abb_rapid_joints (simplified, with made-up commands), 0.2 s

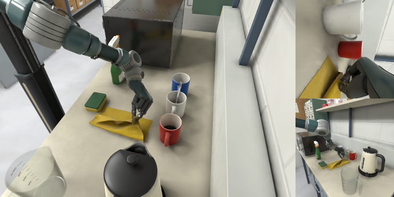R joints 78 19 -125 72 -140 85 -104, 601 -222 57, -17 -70 -69, 97 -25 1, 0, tips 16 37 124, 17 51 125, 6 45 63, -10 43 56, -22 42 51. Torso joints 889. Camera 779 -685 621, -20 70 -69, 96 27 -1
MoveAbsJ [77.8,19.1,-124.5,72.2,-140.2,85.4,-103.9], v10, fine, tool0;
g_MoveTo 0.0;
Set_thumb [16.1,36.6,124.3];
Set_index [16.9,50.6,125.2];
Set_middle [6.5,45.1,62.6];
Set_ring [-10.4,43.3,56.1];
Set_little [-21.7,41.9,50.9];
Set_torso [888.8];

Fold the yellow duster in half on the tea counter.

MoveAbsJ [74.8,14.0,-125.3,64.4,-139.7,85.6,-106.1], v200, fine, tool0;
g_MoveTo 0.1;
Set_thumb [17.1,53.5,118.3];
Set_index [19.9,34.7,118.1];
Set_middle [6.5,44.8,63.2];
Set_ring [-10.6,43.6,56.0];
Set_little [-21.0,41.5,50.8];
